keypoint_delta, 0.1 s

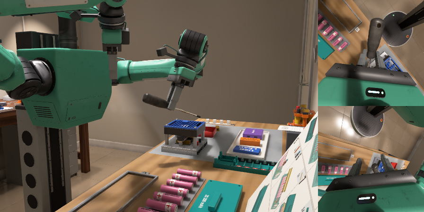R -128 12 773, -6 91 40, -12 -41 90, 60. L 34 128 849, -35 93 -11, -26 2 97, 26. Base. Camera 309, 0 15 99, 100 1 0

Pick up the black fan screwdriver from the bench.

R514485520510494537543473527 L490477562482481425481482481 B500500500
